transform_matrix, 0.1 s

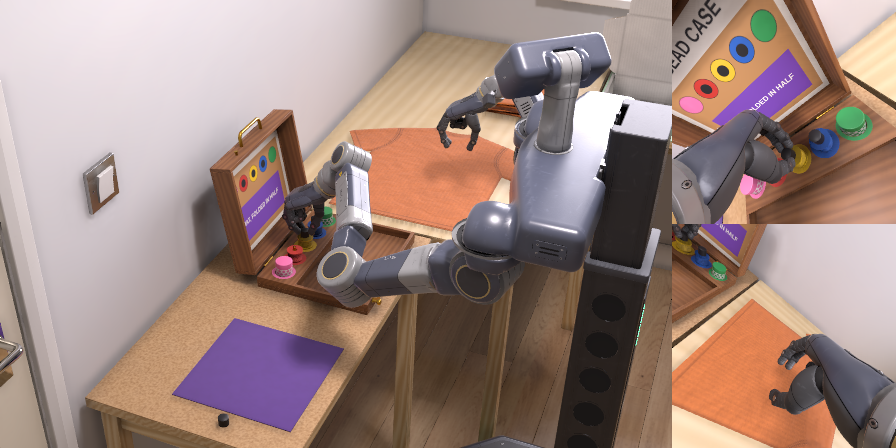R 337 -487 913, 0 0 -100, 100 0 0, 40, tips 15 19 124, 24 74 125, 6 75 125, -10 40 66, -22 39 60. L 575 -105 836, 1 2 -100, -100 0 -1, 12, tips 15 -32 124, 23 -58 125, 6 -60 125, -10 -43 56, -22 -42 51. Base. Camera -210 1527 2030, 33 -77 -55, -92 -40 0
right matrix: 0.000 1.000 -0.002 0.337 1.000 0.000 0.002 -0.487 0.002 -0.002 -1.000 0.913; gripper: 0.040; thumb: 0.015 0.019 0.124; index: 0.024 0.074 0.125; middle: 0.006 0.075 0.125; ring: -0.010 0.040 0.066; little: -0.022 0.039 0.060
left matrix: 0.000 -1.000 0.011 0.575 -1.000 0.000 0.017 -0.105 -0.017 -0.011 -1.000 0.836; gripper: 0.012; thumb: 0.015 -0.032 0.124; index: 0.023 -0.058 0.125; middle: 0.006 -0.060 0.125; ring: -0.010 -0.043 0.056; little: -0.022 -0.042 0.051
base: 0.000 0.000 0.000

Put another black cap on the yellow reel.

right ring: -0.010 0.040 0.065; little: -0.021 0.038 0.060
left matrix: 0.000 -1.000 0.011 0.575 -1.000 0.000 0.017 -0.104 -0.017 -0.011 -1.000 0.836; gripper: 0.000; thumb: 0.015 -0.035 0.123; index: 0.023 -0.057 0.125; middle: 0.006 -0.058 0.124; little: -0.021 -0.041 0.051
